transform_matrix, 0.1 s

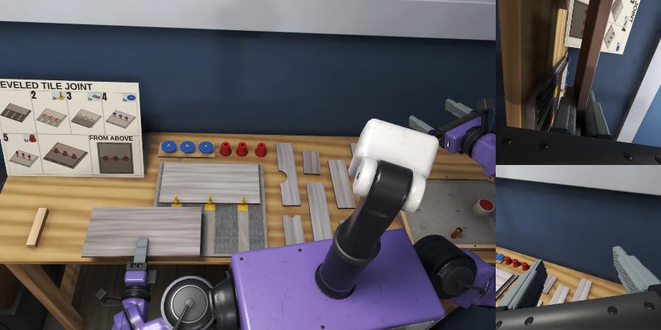R 417 -374 393, 94 16 -29, 22 -95 21, 94. L 351 357 64, 99 -15 -1, 1 0 100, 13. Base. Camera -183 236 1048, 60 -16 -78, -19 -98 6
right matrix: 0.245 0.225 0.943 0.417 0.262 -0.952 0.159 -0.374 0.934 0.208 -0.292 0.393; gripper: 0.094
left matrix: 0.147 0.012 0.989 0.351 0.989 -0.003 -0.147 0.357 0.001 1.000 -0.013 0.064; gripper: 0.013
base: 0.000 0.000 0.000

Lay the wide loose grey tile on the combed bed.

right matrix: 0.244 0.225 0.943 0.416 0.261 -0.952 0.159 -0.375 0.934 0.207 -0.291 0.393
left matrix: 0.157 -0.002 0.988 0.333 0.988 0.001 -0.157 0.295 0.000 1.000 0.002 0.061; gripper: 0.000
